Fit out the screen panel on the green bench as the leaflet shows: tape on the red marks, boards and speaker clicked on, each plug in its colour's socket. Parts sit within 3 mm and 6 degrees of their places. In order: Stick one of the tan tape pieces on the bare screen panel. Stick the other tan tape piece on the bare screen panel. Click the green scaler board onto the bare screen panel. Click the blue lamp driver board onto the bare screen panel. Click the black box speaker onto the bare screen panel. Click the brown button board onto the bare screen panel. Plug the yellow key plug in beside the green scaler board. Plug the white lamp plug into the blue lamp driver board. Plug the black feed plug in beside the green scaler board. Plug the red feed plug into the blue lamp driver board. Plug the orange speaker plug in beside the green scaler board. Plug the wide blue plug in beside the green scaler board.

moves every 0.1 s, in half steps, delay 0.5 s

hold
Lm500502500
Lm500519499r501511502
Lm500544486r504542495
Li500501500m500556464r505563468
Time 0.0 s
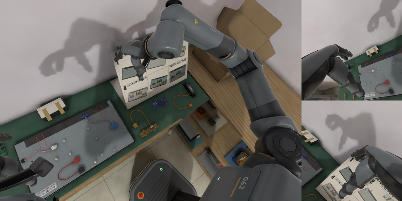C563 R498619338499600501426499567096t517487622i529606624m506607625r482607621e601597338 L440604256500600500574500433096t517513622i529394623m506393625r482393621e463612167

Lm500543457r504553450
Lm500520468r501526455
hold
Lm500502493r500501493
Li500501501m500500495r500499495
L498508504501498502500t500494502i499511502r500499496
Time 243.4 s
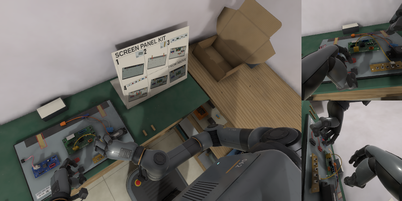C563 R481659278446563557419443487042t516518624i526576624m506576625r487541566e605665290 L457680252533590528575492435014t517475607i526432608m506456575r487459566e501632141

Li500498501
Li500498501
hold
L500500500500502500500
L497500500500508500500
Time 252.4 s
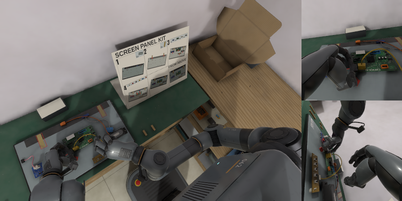C563 R481659278446563557419443487042t516518624i526576624m506576625r487541566e605665290 L444682269530591530581493441008t517472607i525438609m506456570r487459562e486640156

L500514500
L502514499
L502514499
hold
hold
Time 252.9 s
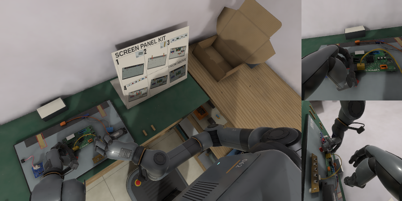C563 R481659278446562557419443487042t516518624i526576624m506576625r487541566e605665290 L444682269530591531580494441008t517471607i525438609m506456570r487459562e486641156

L499500498
L497488497500502500500t500498501i500504499
L493478498501510502500t501497500i500506498m500500497r500500498
L493476501501522504500t501496499r500500497
L493484504501530507500m500500497
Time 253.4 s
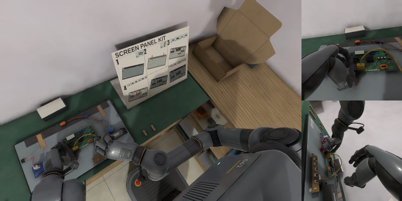C563 R481659278446562557419443487042t516518624i526576624m506576625r487541566e605665290 L444683269529591531580494441008t518471606i525438609m506456570r487459562e486641156

L492492506502534509500m500500497r500499497
L492494506502536509500
L494494505502536509500
L495496504502534509500m500499498r500499498
L494496505502534509500
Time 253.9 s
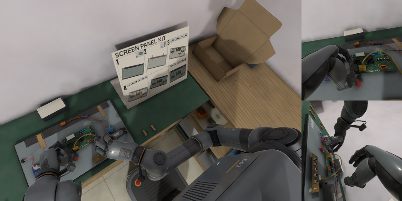C563 R481659278446562557419443487042t516518624i526576624m506576625r487541566e605665290 L443679269531591527573495432008t517472608i525439609m506456568r487459560e481635155

L494496505501536507500
L494496505499536508500
L494496505501536510500
L494494505502536509500
L495494507501534507500
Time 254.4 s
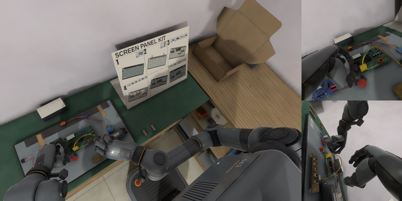C563 R481659278446562557419443487042t516518624i526576624m506576625r487541566e605665290 L441677270531593518547502412009t517472608i525439609m506455564r486457557e473627157

L495496507501534510500
L494496505501536510500
L495496504502536509500
L497494505505534512500
L498494507507532515500
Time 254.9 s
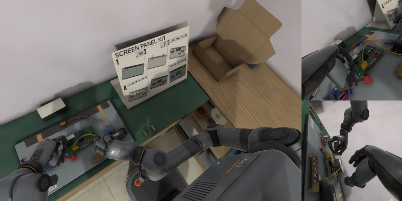C563 R481659278446562557419443487042t516518624i526576624m506576625r487541566e605665290 L439676271528596509515505401009t517472608i525439609m506455564r486457556e467625163

L501496507510528518500
L502496506512526521500
L505496506517522523500t501494498
L507496505521518524500
L507496505522514526500
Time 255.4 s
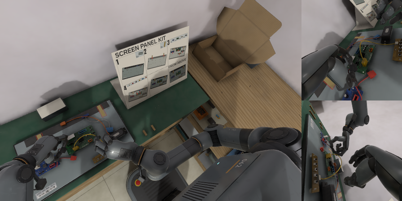C563 R481659278446563557419443487042t516518624i526576624m506576625r487541566e605665290 L438675272520598504481508402009t517472608i525439609m506455564r486457556e463626169

L507498505522512526500
L507498505524512525500
L510498505524510525500
L510500505525510526500
L507500505525512526500
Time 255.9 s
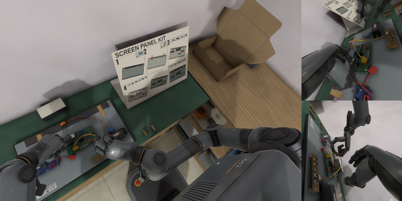C563 R481659278446563557419443487042t516518624i526576624m506576625r487541566e605665290 L438674274501599516458515411009t518472608i525439609m506455564r486457556e467629166

L507500505525512526500
L508502506525510526500
L507502505524510525500
L507502505524512525500
L507502505524512525500
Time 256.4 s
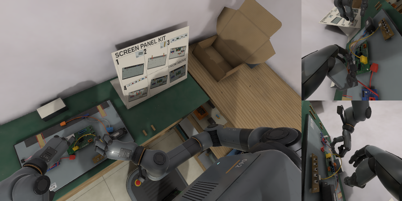C563 R481659278446563557419443487042t516518624i526576624m506576625r487541566e605665290 L440674276480590539444522420009t518472608i525439609m506455564r486457556e475634160

L508502506525510523500
L506502508525510523500
L505504506522510523500
L504510505514508517500
L504514505508504509500
